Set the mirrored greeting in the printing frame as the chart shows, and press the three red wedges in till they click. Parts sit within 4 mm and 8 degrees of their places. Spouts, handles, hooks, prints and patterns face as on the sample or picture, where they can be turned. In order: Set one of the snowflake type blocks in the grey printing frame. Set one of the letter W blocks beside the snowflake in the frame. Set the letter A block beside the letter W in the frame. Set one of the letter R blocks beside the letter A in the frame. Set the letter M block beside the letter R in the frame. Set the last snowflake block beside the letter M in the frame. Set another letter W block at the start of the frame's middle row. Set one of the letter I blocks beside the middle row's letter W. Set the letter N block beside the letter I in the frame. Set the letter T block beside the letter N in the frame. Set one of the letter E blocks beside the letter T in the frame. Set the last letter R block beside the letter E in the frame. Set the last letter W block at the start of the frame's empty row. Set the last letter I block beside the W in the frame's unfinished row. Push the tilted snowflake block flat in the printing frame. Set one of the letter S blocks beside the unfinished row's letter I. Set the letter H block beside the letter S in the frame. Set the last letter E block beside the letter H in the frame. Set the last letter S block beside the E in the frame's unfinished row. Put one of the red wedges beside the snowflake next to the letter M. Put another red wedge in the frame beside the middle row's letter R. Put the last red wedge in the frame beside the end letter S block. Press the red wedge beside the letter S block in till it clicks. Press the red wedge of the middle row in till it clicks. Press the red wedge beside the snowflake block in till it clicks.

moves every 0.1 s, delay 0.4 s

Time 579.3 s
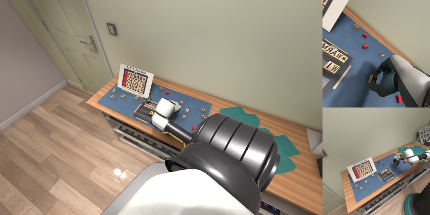C552 R514659362500600501547499588009t515530624i516563625m506545563r490542556l478542551e558623282 E453552

hold
R499500499
R498500500
hold
R499499500
hold
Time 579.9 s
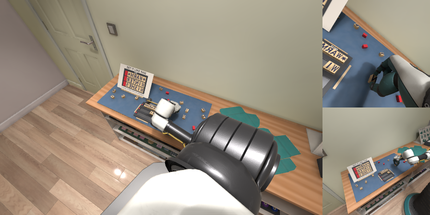C552 R514659362500600500547500588009t516530624i516563625m506545563r490543556l478542551e558623282 E453552

hold
B503501500
B511504501
B522509502
B532513502
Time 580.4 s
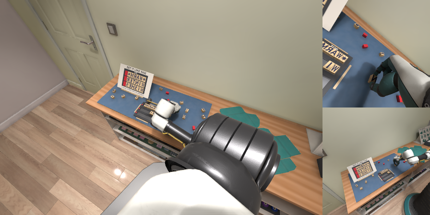C552 R514660362500600500547500588009t516530624i516563625m506545563r490543556l478542551e558623282 E453552

B540515503
B543516503
B543517503
B538515503
R502498497500500500500 B531512503
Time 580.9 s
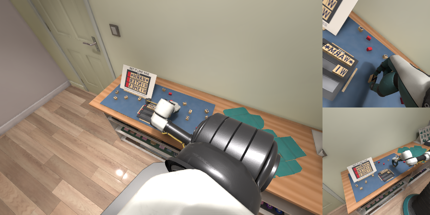C552 R513660362500600500547500588009t516530624i516563625m506545563r490543556l478542551e553623284 E453552

B521508502
B509504500
hold
hold
hold
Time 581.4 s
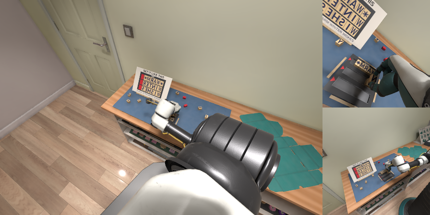C553 R515660361500600500547500588009t516530624i516563625m506545563r490543556l478542551e559623282 E453552

R497499501
hold
hold
hold
hold
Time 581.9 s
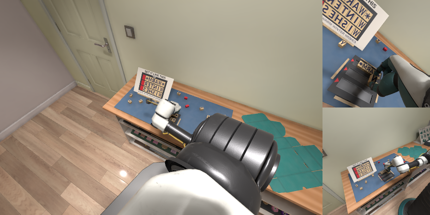C552 R514660362500600500547500588009t516531624i516563625m506545563r490543556l478542551e557623282 E453552

hold
R499508500
R498516500
R498518500
R498513500
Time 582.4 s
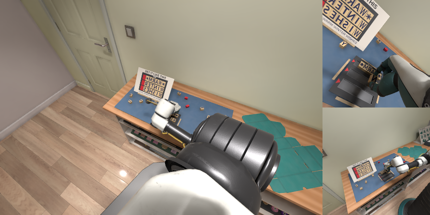C552 R514660362500600500547500588009t516531624i516563625m506545563r490543556l478542551e558623282 E453552

R499509500
R499507500
R500505500
R500504499
R501503498
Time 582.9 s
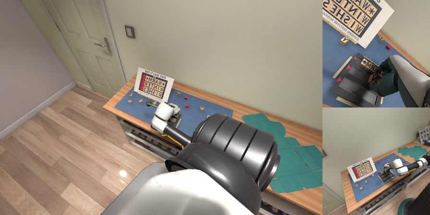C552 R514666362500600500547500588009t516531624i516563625m506545563r490543556l478542551e556624280 E453552

R502502498
R501501498
hold
hold
R499498499t501512496i501487496
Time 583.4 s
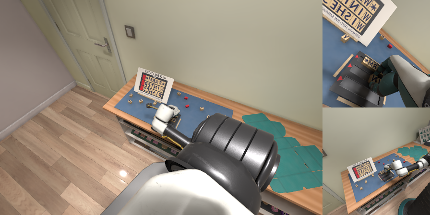C552 R514670362500600500547500588009t516531624i516563625m506545563r490543556l478542551e556624279 E453552

R499497499t500504499i500496499
Rt500499500i500501500
Rt500497500i501503500
Rt500496500i500503500
Ri500502500
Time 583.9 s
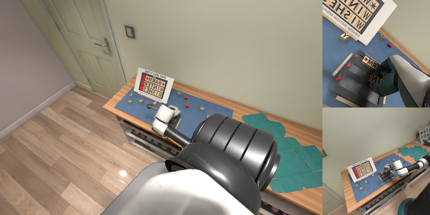C552 R515670361500600500547500588009t516531624i516564625m506545563r490543556l478542551e556624278 E453552

Rm500500501r500500501l500500501
Rm500499505r500498504l500499501
hold
R499498501m500499504l500499501
Ri500501500r500500502l500500501
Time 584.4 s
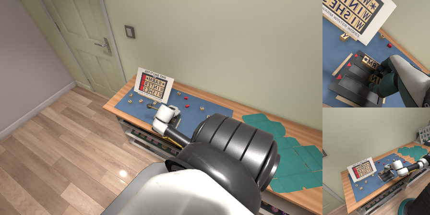C552 R515669361500600500547500588015t516527624i516567626m506545563r490543556l478542551e556624278 E453552

Rl501500501
Rl501500502
Ri499502500
hold
R499495500l500499501
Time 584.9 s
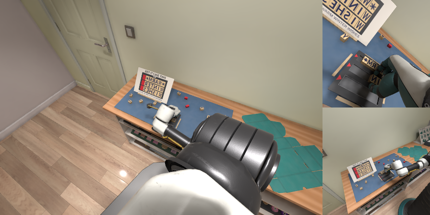C552 R515669362500600500547500588014t516526624i516567625m506544568r490541561l478541553e556624279 E453552

R499489500
R496478504500499500500m500500501
R491466512500497501500t499499500m500499503r500500502l500500502
R486454520501495502500i500499500m500499504l501499503
R483445526501494502500i500499500
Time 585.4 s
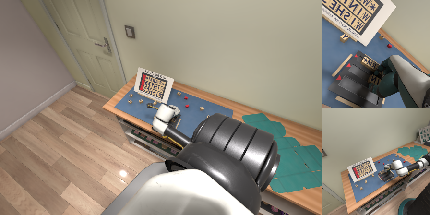C552 R515668362500600500547500588015t516526624i515569625m506544568r490541561l478540555e557624279 E453552

R481439528501494502500m500500502r500500502l501499502
R481437529501494503500m500500502r500500502l500500502
R482439528501493503500
R482439528501493503500m500501502r500499501
R483445525501494502500r500499501
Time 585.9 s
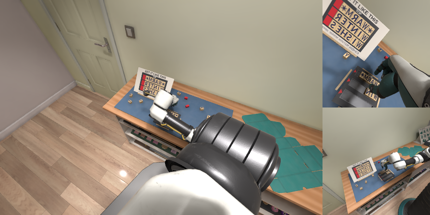C552 R508645372497600502540500592015t515525624i515568625m507543572r490541564l479539558e557619295 E453552

R485452521501495502500
R488463516501496502500
R492472512
R495483507500498501500
hold
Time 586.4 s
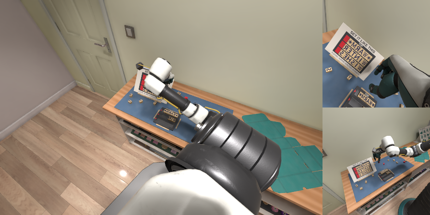C553 R500618385492600502530500595016t515525624i515568625m507544574r490540566l479539559e551609316 E453552

hold
R499498499
hold
hold
R499502499e502503500
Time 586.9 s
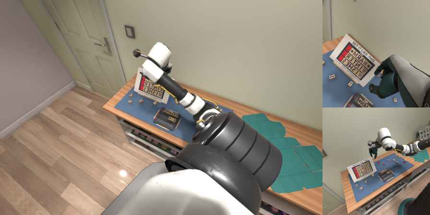C553 R498610389491600502527501596016t515525624i515568625m507544574r490540566l479539559e549606321 E453552

R499508499e502509500
R499517499e503516501
R499522499e504521501
R499527499e505523500
R499526499e506522501
R500522499e506520502
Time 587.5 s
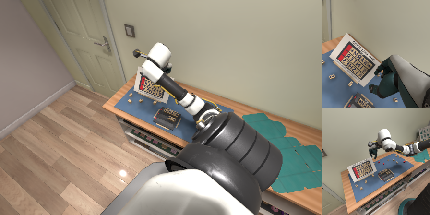C553 R498611388491600502527500596016t515525624i515568625m507544574r490540566l479539559e549606320 E453552

R500520499500500499500e506519503
R500520499e506518503
R499519499500500500500e507517504
R499519499e508516505
R499521499e509517504
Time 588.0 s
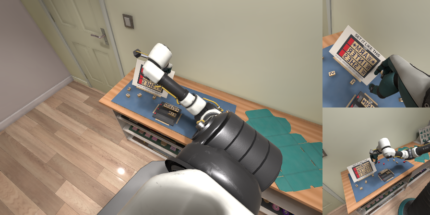C553 R500612387491600502527500596016t515525624i515568625m507544574r490540566l479539559e552606319 E453552

R499521499e509516505
R499521499e510515505
R499520499e511513506
R499519499e513511506
R499515498e514507508
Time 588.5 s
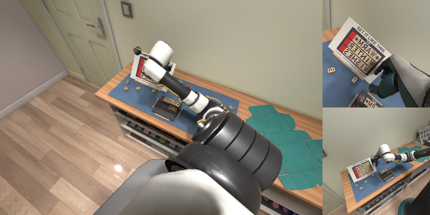C555 R503612385491600502528500596016t515525624i515568625m507544574r490540566l479539559e557603318 E453552

R499510499e515501510
R499503499
hold
hold
hold
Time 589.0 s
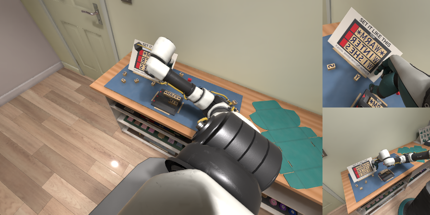C556 R506609381491600502528500596016t515525624i515568625m507544574r490540566l479539559e565597318 E453552

hold
hold
R500487506502499498500
R501473515505497496500
R502462529507494495500
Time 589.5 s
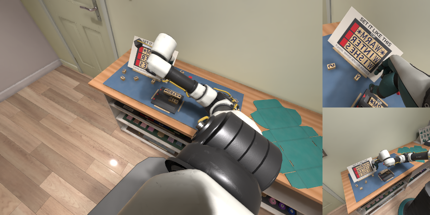C556 R506608381491600502528500596016t515525624i515568625m507544574r490540566l479539559e566596319 E453552

R503461541507491495500
R505463550507489497500
R506467555507488498500
R508473558507486500500
R509482561506484502500
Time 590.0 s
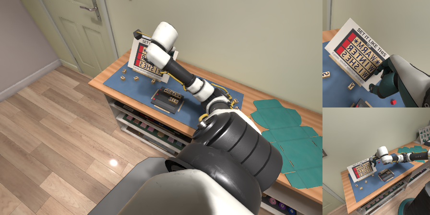C556 R508598390496600508522493597016t515525624i515568625m507544574r490540566l479539559e562595323 E453552

R512498560504481506500
R514516555501479509500
R515537540497479511500
R514552524493481512500
R512560510491485512500
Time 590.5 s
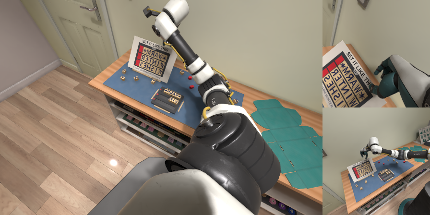C556 R511585418494599516498484599016t515525624i515568625m507544574r490540566l479539559e557585331 E453552

R509559503490489511500
R506552498490493508500
R503542497492496506500
R501530496494498504500
R501520496496499502500
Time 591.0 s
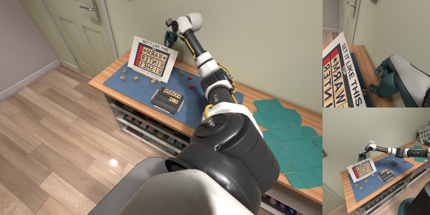C556 R517607433472596501470491595016t515525624i515568625m507544574r490540566l479539559e558580333 E453552

R501509497498499501500
hold
hold
hold
hold
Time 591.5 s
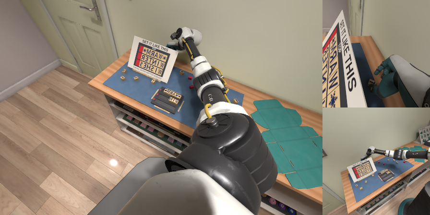C556 R518625432464593487465499594016t515525624i515568625m507544574r490540566l479539559e550582335 E453552

hold
R501497496
hold
R502497496
hold
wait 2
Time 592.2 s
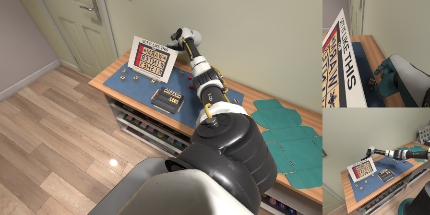C556 R518625432465593487465499594016t515525624i515568625m507544574r490540566l479539559e551582335 E453552

R500505498499502501500
R500512498498504503500
R499514497
R500509497500502501500
R500503498
hold
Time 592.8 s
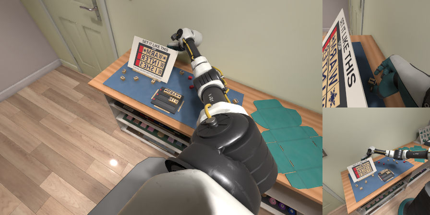C556 R519626432464592487465500594016t515525624i515568625m507544574r490540566l479539559e551582335 E453552

R500498498
hold
hold
Rt500504500i500495500
hold
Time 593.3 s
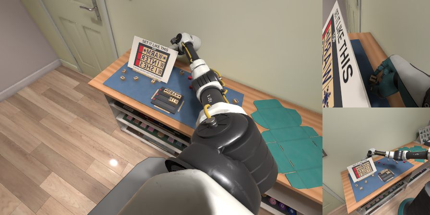C556 R518631432462591487469500595016t515525624i515568625m507544574r490540566l479539559e550583334 E453552

Rt500504500i500495500
Rt500504500i500495500
Ri501495500
Rt500504500i501494500
Rt500504500
Rt500505499i500494498
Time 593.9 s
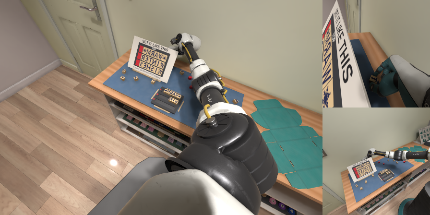C556 R518631432462591487469500595009t515530624i515563626m507544574r490540566l479539559e550583334 E453552

R500498497t501511496i502488495m500500497r500500497l500501498
Rt502517494i503483493l501500497
Rm500500497r500500497l501501497
R500498498t501517494m500500497r500500497l501501498
R500497498i502484494m500500497r500500497l501500498
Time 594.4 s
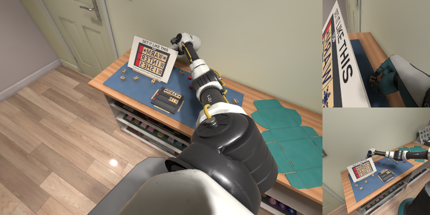C556 R518631432462591487469500595005t515532624i516559625m507544574r490540565l479539559e550583334 E453552

R500495497t502517495m500500497l500500498
R500490497m500500497r500500497l500500498
R500484497
R500472497501498499500m500500497r500501497l500501498
R498457496504496497500
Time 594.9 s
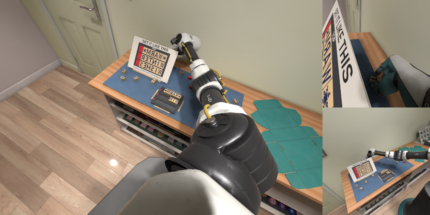C556 R518631432462591487469500595004t515533624i516558625m507544569r490540561l479540555e550583334 E453552

R496442495506492495500m500500497l500501498
R495431493507488494500m500500497r499501499
R493426490507484495500
R490425486507480496500
R485437474504477497500m500501500r500501499l500501499
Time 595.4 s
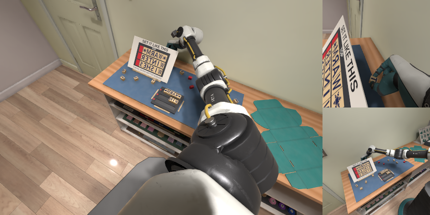C556 R518615431466593489463497593004t515533624i516559625m507544565r491541557l479541552e556580334 E453552

R478453459501475499500
R473476446497476501500
R471500441493479502500
R474518445491485502500
R478528454490490502500
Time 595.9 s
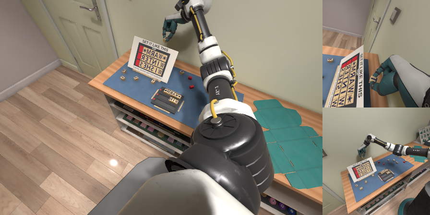C556 R513586424475596489437492577004t515533624i516559625m507545563r490542556l478542551e555571338 E453552

R485527468491494502500
R490523479493496502500
R494515488495498501500
R498507494
hold
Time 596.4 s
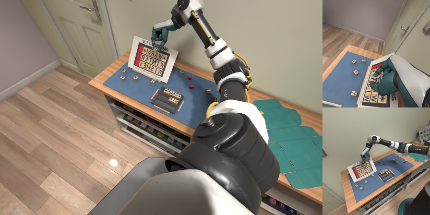C556 R500589399478594472418498557004t515533624i516559625m507545563r490542556l478542551e567570333 E453552

hold
hold
hold
hold
R499498499
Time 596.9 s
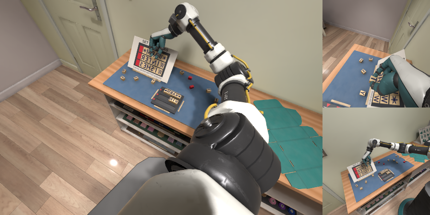C556 R498595395478591466417500555004t515533624i516559625m507545563r490542556l478542551e569572332 E453552

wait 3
B500500499
B499504490
B497509473
R500497497 B495515455
B494519443
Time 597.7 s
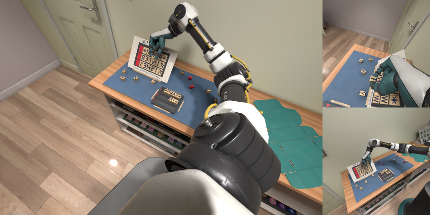C556 R498595395478591466417500555004t515533624i516559625m507545563r490542556l478542551e568572332 E453552

B493521440
B493519444
B495516455
B497510472
hold
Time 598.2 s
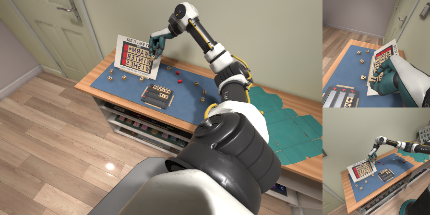C556 R498595395478591466417500555004t515533624i516559625m507545563r490542556l478542551e568572332 E453552

R499500501500500500500
R500500500
hold
hold
R500511497
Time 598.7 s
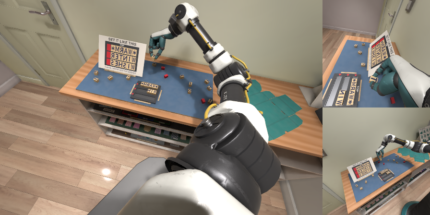C556 R498595396478591466417500555004t515533624i516559625m507545563r490542556l478542551e568572332 E453552

R501528498
R501543499
R501548499
R500545498
R501538498
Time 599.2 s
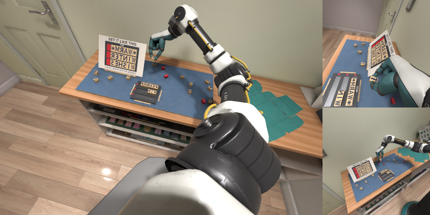C556 R498601395478591466417500555004t515533624i516559625m507545563r490542556l478542551e569574331 E453552

R501527498
R501519499
R500509499
hold
hold
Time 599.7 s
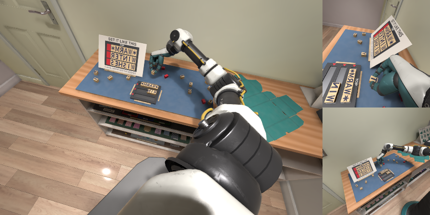C556 R499620395477591466417500555004t515533624i516559625m507545563r490542556l478542551e567581328 E453552

R500497498
hold
R500500498
R500504499
R500509499
R500512498
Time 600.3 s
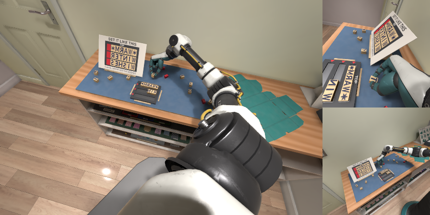C556 R499624395478591466417500555004t515533624i516559625m507545563r490542556l478542551e566584327 E453552

R500511498
R500508498
R500504499
hold
hold
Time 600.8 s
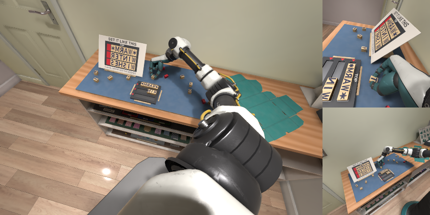C556 R499629395478591466417500555004t515533624i516559625m507545563r490542556l478542551e565587327 E453552

hold
Rt501509498i501492498
R500497498t499500500i500499500
R500496498t500498500i500502500
R500494499t500496500i500504500
R500485499t500491499i499511499m500500502r500499502l500499501
R500477498501501500500t500491500m500498506r500497503l501497503
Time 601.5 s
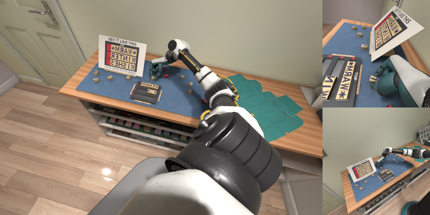C556 R499631395478591466417500555005t515532624i516560626m507545563r490542556l478542551e564587327 E453552

R500478498502507496500t500495500m500499504r500499506l500498504
R499486498502514492500i500502500m499499507r500499504l501498506
R499492499503520490500m499500506r500500503
R499494499503524491500r500500502l501500504
R498494499503527491500r500500502l500500502
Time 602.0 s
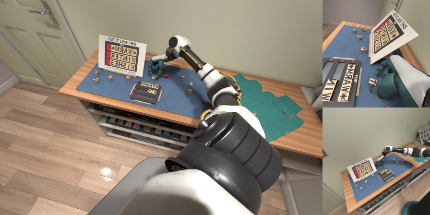C556 R499625395478592467417500556019t515523624i515570625m507544567r490540558l478540552e566585327 E453552

R498496499502530492500m500500502r500500502l500500502
R499498498501534492500m500500501r500500502
R500499498501538493500r500500502
R500499497501540495500r500500502
R500500496502540496500
